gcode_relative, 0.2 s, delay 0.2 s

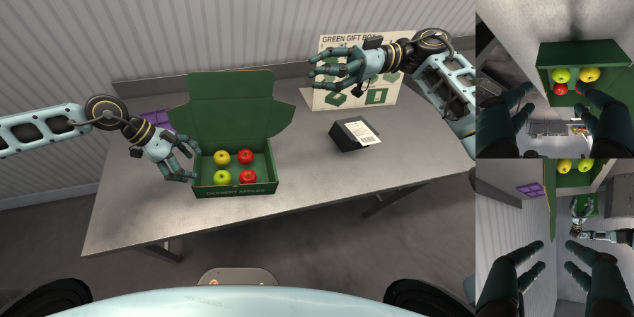R 550 -191 330, 0 98 -21, -100 0 1, 30, tips 19 -24 131, 19 23 131, -19 23 131, -19 -23 131. L 403 130 149, -1 -56 -83, 100 -1 0, 63, tips 19 40 131, 19 -40 131, -19 -40 131, -19 39 131. Base. Head 0 54. Camera 126 -1 561, 59 0 -81, 0 -100 0

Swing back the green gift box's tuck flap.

T1 G91 G1 X-0.2 Y0.8 Z0.2 A0.0 B0.0 C0.0 S30.7
T2 G91 G1 X-0.3 Y0.4 Z0.1 A0.0 B0.0 C0.0 S63.6
M100 (base) 0.5 -1.8 0.5
